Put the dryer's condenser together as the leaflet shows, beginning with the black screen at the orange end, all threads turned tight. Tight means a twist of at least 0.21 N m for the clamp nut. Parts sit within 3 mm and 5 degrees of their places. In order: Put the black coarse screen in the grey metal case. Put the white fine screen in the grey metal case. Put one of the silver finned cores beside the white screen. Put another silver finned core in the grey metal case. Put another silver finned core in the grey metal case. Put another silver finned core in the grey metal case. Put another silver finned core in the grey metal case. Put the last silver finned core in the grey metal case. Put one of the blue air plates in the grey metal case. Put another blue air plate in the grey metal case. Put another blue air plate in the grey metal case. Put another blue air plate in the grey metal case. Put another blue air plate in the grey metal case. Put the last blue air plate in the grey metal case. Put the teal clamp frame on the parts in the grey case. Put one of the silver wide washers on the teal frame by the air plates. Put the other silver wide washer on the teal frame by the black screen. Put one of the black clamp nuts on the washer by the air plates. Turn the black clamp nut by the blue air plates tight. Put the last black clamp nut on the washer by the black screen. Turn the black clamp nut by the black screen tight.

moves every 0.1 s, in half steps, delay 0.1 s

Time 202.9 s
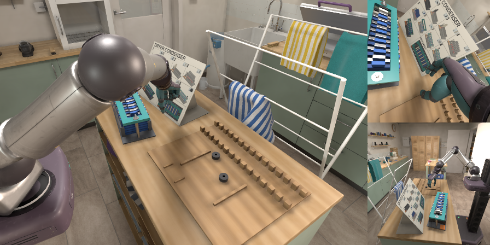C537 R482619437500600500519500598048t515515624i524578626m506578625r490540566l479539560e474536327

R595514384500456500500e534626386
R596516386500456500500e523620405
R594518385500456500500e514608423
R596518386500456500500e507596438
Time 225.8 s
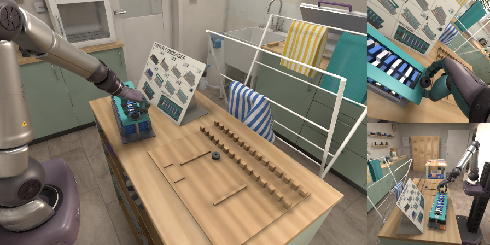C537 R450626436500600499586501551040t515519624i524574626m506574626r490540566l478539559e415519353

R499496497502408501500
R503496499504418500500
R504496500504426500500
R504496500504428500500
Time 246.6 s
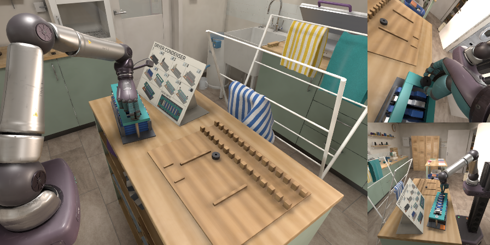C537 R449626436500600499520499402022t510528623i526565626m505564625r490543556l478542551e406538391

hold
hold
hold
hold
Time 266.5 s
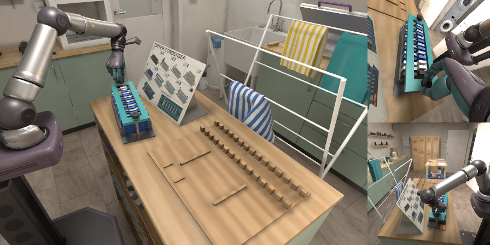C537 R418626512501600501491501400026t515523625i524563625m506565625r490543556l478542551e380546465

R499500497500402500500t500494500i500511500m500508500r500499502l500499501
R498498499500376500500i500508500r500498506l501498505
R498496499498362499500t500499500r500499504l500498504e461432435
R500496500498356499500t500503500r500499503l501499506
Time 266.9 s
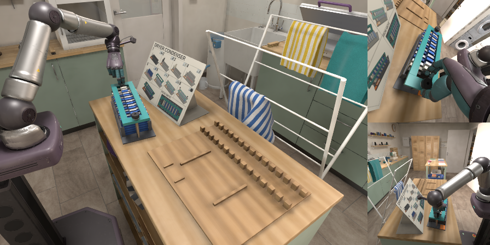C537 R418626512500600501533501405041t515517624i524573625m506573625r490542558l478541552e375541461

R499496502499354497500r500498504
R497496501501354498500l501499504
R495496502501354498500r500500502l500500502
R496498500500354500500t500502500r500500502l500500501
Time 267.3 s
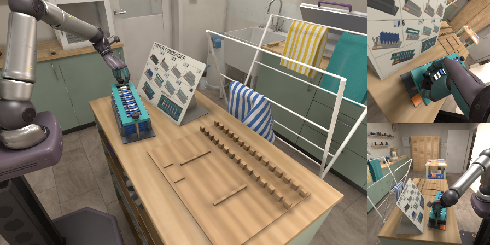C537 R419626512500600501589501455041t515518625i524574625m506574625r490539564l479539559e371530448

R496498500501356498500r500501501
R494498499501362498500r500501501
R492498498501370498500t500502500
R495496497503384499500t500501500
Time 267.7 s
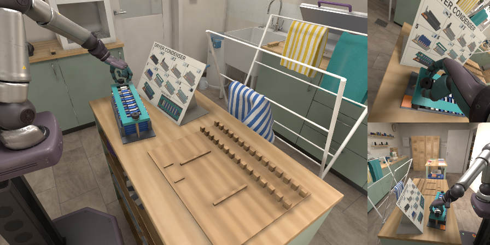C537 R419626513499600500595501530039t515519625i524574625m506574625r491540565l479539560e371522433

R497496498503398499500
R498496499503410499500t500499500
R500496500503416499500
R501496498503416499500e605518444
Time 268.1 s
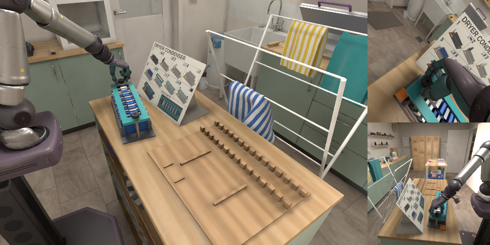C537 R418626513499600499563501578038t515520625i524574625m506574625r491541566l479539560e378521424

R501494498504416500500
R501494498503414502500e636548434
R498492499503402502500
R498490499503384502500
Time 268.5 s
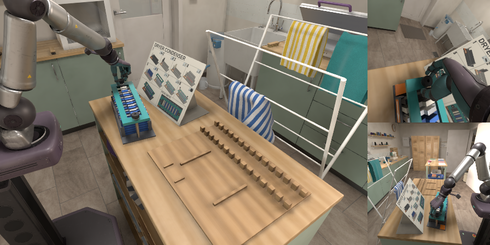C537 R417627513501600498522502597039t515520625i524574625m506574625r491541566l479539560e395524416

R499488497504370505500e679632456
R502488497504360505500
R502490497504356505500
R500494496503354504500
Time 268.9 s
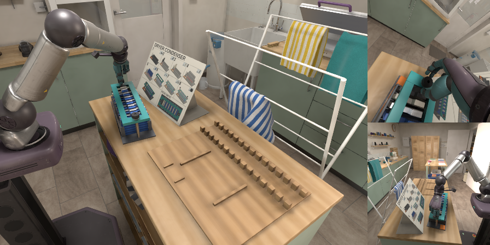C537 R417626513501600498459502591039t515519625i524574625m506574625r491541566l479539560e421541408

R501498494501356503500
R501500494501356503500
R499500493499356502500
R498500495499354502500
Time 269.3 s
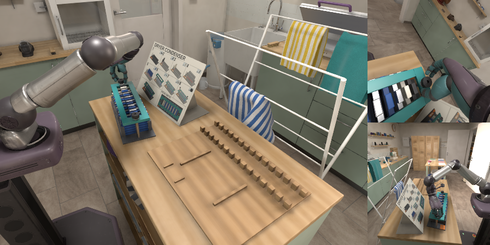C537 R417626513501600500407501536039t515519625i524574625m506574625r491541566l479539560e434560419

R498498495496382503500
R498498495496424503500
R500498496
hold
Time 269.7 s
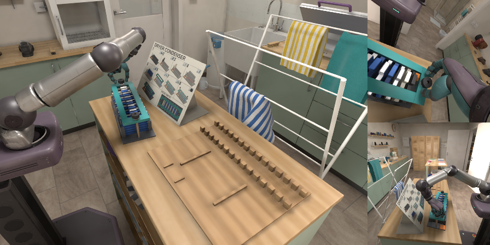C537 R417626512500600501404501471039t515519625i524574625m506574625r491541566l479539560e433569436

hold
R499498497500498500500
hold
hold
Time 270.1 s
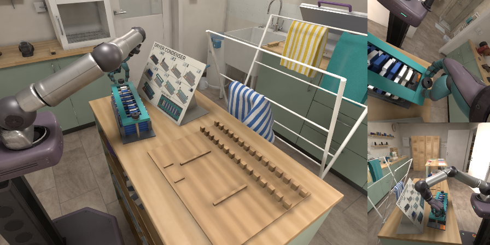C537 R417626512500600500406500465039t515519625i524574625m506574625r491541566l479539560e432570438

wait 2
R497498501t500504500i500496500m500497500
R498496503t500506500i500495500m500495500
Ri500495500
Rt500505500i500495500m500495500
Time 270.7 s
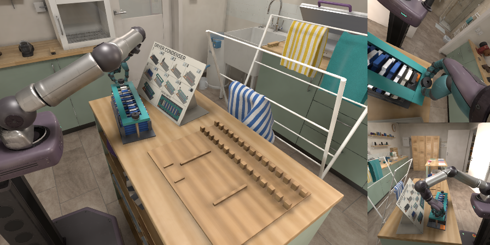C537 R417625513500600500406500465031t515524625i524570625m506570625r491541566l479539560e432570438

Rt499500500i500495500m500495500
R499498497i500495500m500495500
Rt500507498i500498499m500498499
R501498498500506500500t501518495i499494498m500495497r499500498l500500498
R501498498500544500500t502526492i498490497m500491496r500500497
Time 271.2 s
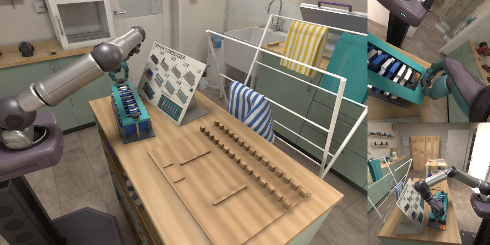C537 R417625513500600500406500465027t515524625i524566626m506566626r491541566l479539560e432570439

R499498497500586500500t502527491i498488496m500489495r500500497l501500497e524476421
R499498497501622498500i498487496r500500497
R499498497500640500500t503525492m499488496r500500497l501501498
R499496497502646501500r500500497l500500498
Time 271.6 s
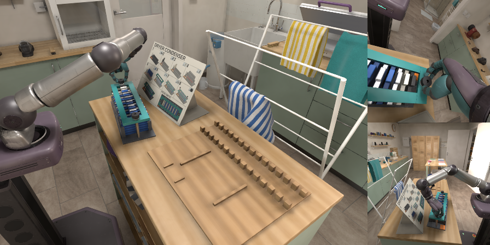C537 R418626513501600500400501499023t514528624i524566625m506566625r490540562l479539557e434566430

R499498497502648501500r500500497l500500498
R499498497502648501500
R499498497503648499500m500490496r500501497l500501498
R499500497503650499500
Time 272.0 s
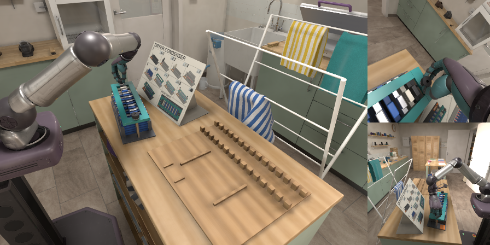C537 R418625513501600499429501570023t515527624i524565625m505565625r490540559l479540554e430552412

R500500496503646499500
R502498497503626499500t504525491r499501499l500501498
R502498497504602497500
R502498497504582497500
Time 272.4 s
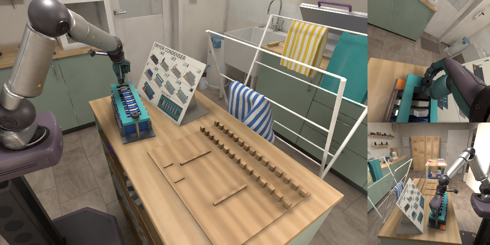C537 R417626513500600498498502600023t514527624i524565625m505566625r490541557l478541552e406529411

R502498497503574499500r500501499e375460551
R502498497501570498500
R502498497501568498500
R502496497499566497500
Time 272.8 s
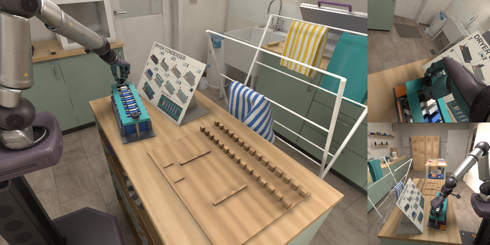C537 R417626513499600500541500591023t515528624i524566625m505566625r490542556l478542551e385521419

R502496497499566497500
R502498497499574497500
R502498497499592497500
R502496497499612497500
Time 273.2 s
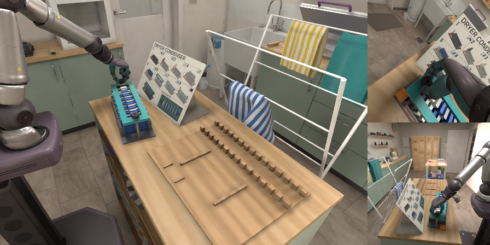C537 R417626513499600500570501571023t516528624i524566625m505566625r490543556l478542551e372520427

R502496497499628497500
R502496497499640497500e469538592
R502496497499644497500
R502496497499648497500
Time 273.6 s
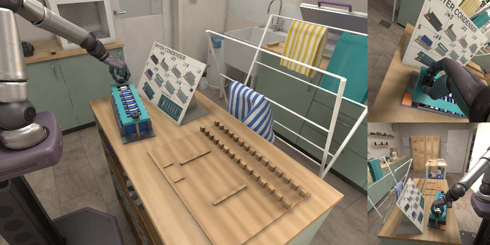C537 R417626513499600500599501516023t516527624i524566625m505565625r490543556l478542551e363524437

R500498496499648497500
R499498497498650499500
R499498497500650500500
R499498497499648502500
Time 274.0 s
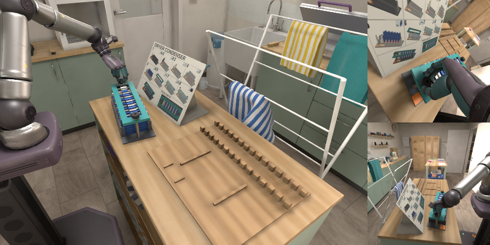C537 R417626513501600501580500440023t515526624i524565625m505564624r490543556l478542551e362533454

R499498497499648502500
R499498497499640502500
R499498497498604503500
hold
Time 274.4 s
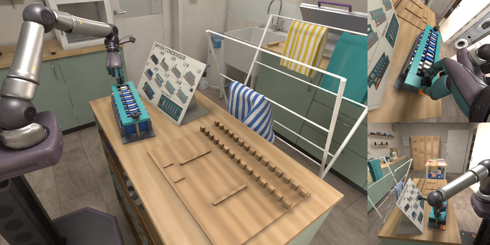C537 R418626513501600500513500401023t514527624i524565625m505565625r490543556l478542551e369546467

R499496497501526503500
hold
hold
hold
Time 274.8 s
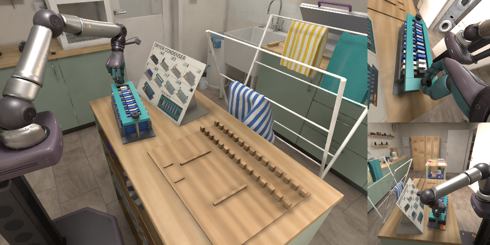C537 R418626513501600500487500401023t514527624i524565625m505565625r490543556l478542551e373549469

hold
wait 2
Rt506526492i498488496m501490496
hold
R498496495500498500500t503515496i499493498m500494498
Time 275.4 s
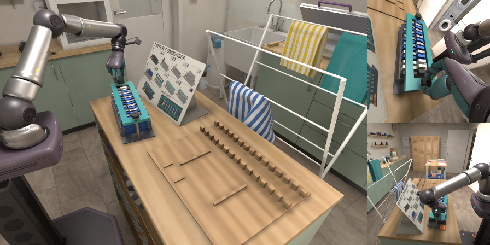C537 R417626513500600500487500401023t514527624i524565625m505565625r490543556l478542551e373549469

R500496496500496500500t499501500i500499500m499499500
R500496496500490500500t499498500i500502500m499502500
R500498496500480500500t499497500i500504500m500504500
R499498497500456500500t500494499i500507500m500508500r500499502l500499501
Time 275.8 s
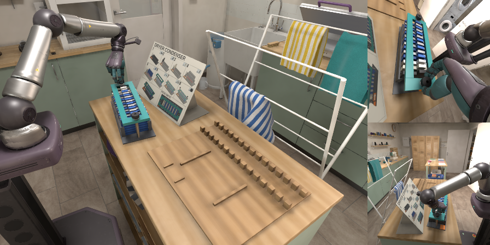C537 R418626513500600500489500401027t514525625i524566625m505566625r490543556l478542551e373549469

R497500496500420500500t500494499m501507500r500499504l500499504
R497498496500388500500t501496500m501504500r500498507l501498504
R497498496500366500500t501500500r500499506l500500504e451428436
R499496497500356500500r500500504l500500502
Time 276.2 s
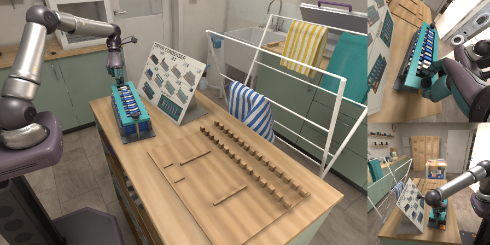C537 R418626513500600500523500403040t514519624i524573625m506574625r490541560l478540554e368544466

R499498497500352500500t500501500r500500502l500500502
R499498497501352498500r500500502
R497498498501350498500r500500502l500500502
R497498498501350498500r500500502
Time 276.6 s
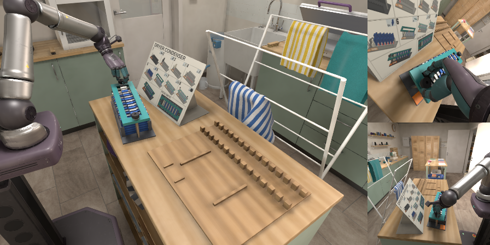C537 R418626512499600500584501446039t515519624i524573625m506574625r490540564l478540557e363532453

R497498498501352498500
R495498497501358498500l501500501
R495498497501370498500
R496498495501380498500
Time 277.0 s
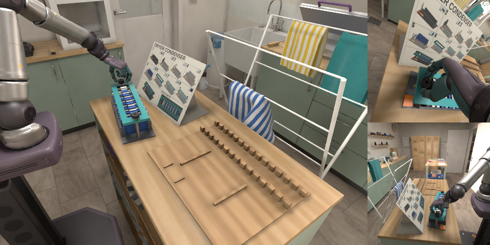C537 R418626513499600500597501523039t515519624i524573625m506574625r490540566l478540558e364523436

R497498496503394499500l500499501
R502496497503406499500
R503494499503416499500
R503494499503420499500e593508449
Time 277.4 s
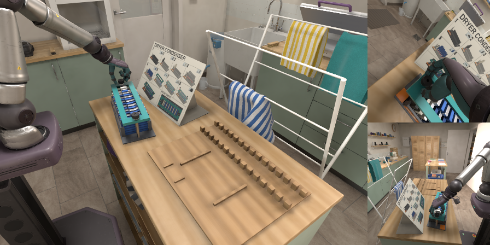C537 R417626512499600498567502574039t515519624i524573625m506574625r490540566l479539560e373520426

R503496499504420500500e602516449
R503496499503416502500
R503494499503412502500
R502492501503402502500
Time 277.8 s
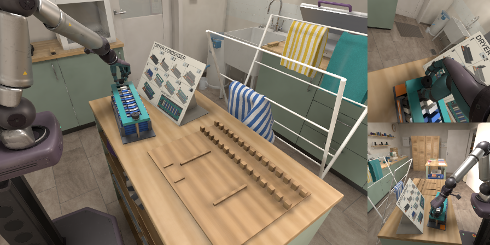C537 R417626512501600498529502596039t515519624i524573625m506574625r490540566l478539560e387522419

R502490501505384503500
R501490498505370503500e665608469
R504490497504358505500
R502492497503354504500
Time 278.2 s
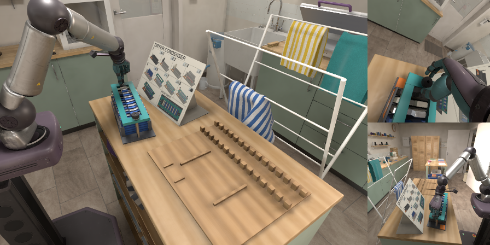C537 R417626513501600498472502596039t515519624i524573625m506574625r490540566l478539560e411533412

R502496497503352504500
R502498497501352503500
R502500497501352503500
R500500496499352502500
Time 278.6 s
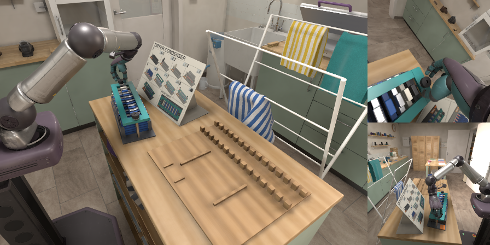C537 R417625513501600500412501548039t515520624i524573625m506574625r490540566l478539560e428551419

R500500496497354501500
R498498495496376503500
R497498496496418503500
hold
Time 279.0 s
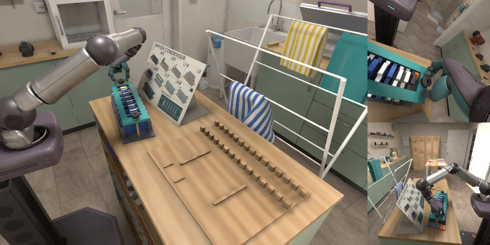C537 R418626513501600502404501473039t515520624i524573625m506574625r490540566l478539560e429563437

R500498496
hold
hold
hold
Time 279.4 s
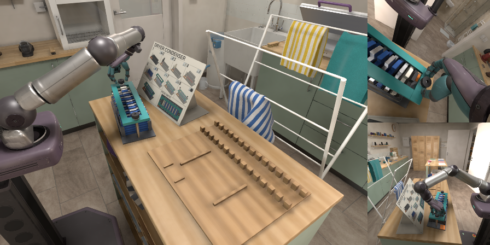C537 R418626513500600500410500456039t515520624i524573625m506574625r490540566l478539560e428565442

hold
hold
Rt500504500i500495500m500496500
Rm500495500
Rt500504500i500495500m500495500
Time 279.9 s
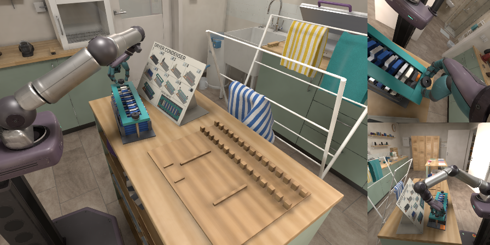C537 R417626513500600500410500456035t515521624i524571625m506572625r490540566l478539560e428565442

Rt500503500i500495500m500495500
Rt500503500i500495500m500495500
Rt500503500i500499500m500495500
Ri499497499m500498499
R501498498500508500500t501513497i498492498m500494497r500500498l501500498
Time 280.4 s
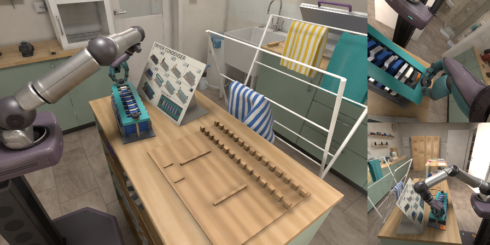C537 R417625513500600500410500456027t515524624i524566626m506567626r490540566l478539560e428565442

R501500498501544498500t502522493i498488496m500490495r500500497
R501498498501588498500t502524492i498486496m500488495r500500497l501500497
R500498496501622498500r500500497
R500498496500640500500r500500497l501500497
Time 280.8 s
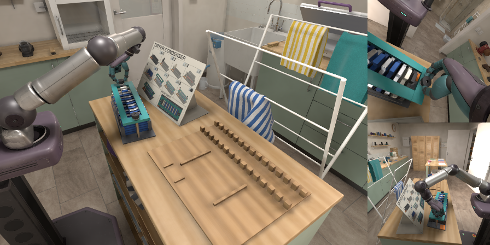C537 R418626513501600500404501472024t515527624i524565625m507566625r490540564l479539557e429564438

R501498498502646501500r500500497
R501498498502650501500r500500497l500500498
R501498498502650501500t504522493m499489496r500500497l500500498
R502498497502652501500
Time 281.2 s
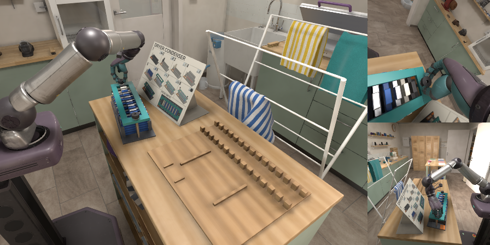C537 R418626513501600499411501545023t514527624i524565625m507566625r490540560l479539554e428551420

R502498497502650501500r500501498l500501498
R502500497503646499500
R502500497503632499500
R503500495504614497500t503523492r499501499l500501499
